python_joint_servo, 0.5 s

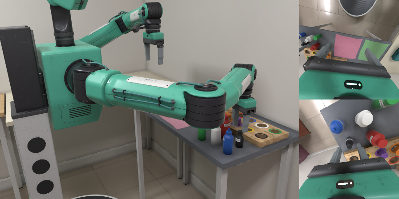R joints 87 64 -87 97 -92 90 -137, 592 -418 92, 1 -1 -100, 18 98 0, 51. L joints 112 13 -80 105 -65 99 -84, 422 -47 317, 0 0 -100, 0 100 0, 110. Torso joints 534. Base. Camera -132 -1101 546, 42 85 -33, 89 -46 -5
right.servo_j([1.515, 1.112, -1.523, 1.689, -1.609, 1.565, -2.388])
right.gripper.move(0.051)
left.servo_j([1.953, 0.223, -1.390, 1.825, -1.141, 1.719, -1.472])
left.gripper.move(0.110)
torso.move(0.534)
base.move(0.000, 0.000, 0.000)

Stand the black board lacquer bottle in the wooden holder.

right.servo_j([1.459, 1.102, -1.538, 1.670, -1.638, 1.506, -2.401])
